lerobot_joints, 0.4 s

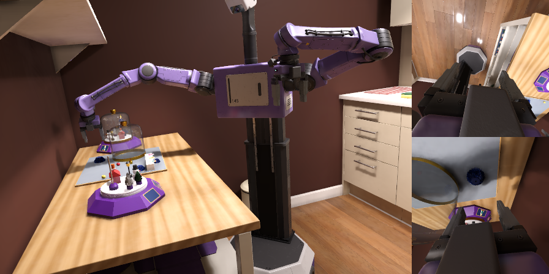R joints 127 52 -10 48 -23 -85 -51, 397 -754 140, -30 -28 -91, 69 -72 -1, 74. L joints 149 68 57 128 79 119 -120, 361 249 303, 0 0 -100, 71 -71 0, 94. Torso joints 759. Base. Camera 1391 497 459, -84 -49 -24, -48 87 -10
{"right_j1.pos": 127.1, "right_j2.pos": 52.1, "right_j3.pos": -9.6, "right_j4.pos": 47.9, "right_j5.pos": -22.6, "right_j6.pos": -84.6, "right_j7.pos": -51.4, "right_grip.pos": 78, "left_j1.pos": 148.9, "left_j2.pos": 68.3, "left_j3.pos": 57.4, "left_j4.pos": 127.7, "left_j5.pos": 79.2, "left_j6.pos": 119.2, "left_j7.pos": -120.3, "left_grip.pos": 100, "t1.pos": 759.2, "forward.pos": 0.0, "left.pos": 0.0, "turn_left.pos": 0.0}

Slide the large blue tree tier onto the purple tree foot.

{"right_j1.pos": 115.0, "right_j2.pos": 52.8, "right_j3.pos": -5.2, "right_j4.pos": 44.1, "right_j5.pos": -22.2, "right_j6.pos": -77.8, "right_j7.pos": -53.8, "right_grip.pos": 78, "left_j1.pos": 149.0, "left_j2.pos": 68.3, "left_j3.pos": 57.3, "left_j4.pos": 127.8, "left_j5.pos": 79.1, "left_j6.pos": 119.2, "left_j7.pos": -120.3, "left_grip.pos": 100, "t1.pos": 759.3, "forward.pos": 0.0, "left.pos": 0.0, "turn_left.pos": 0.0}
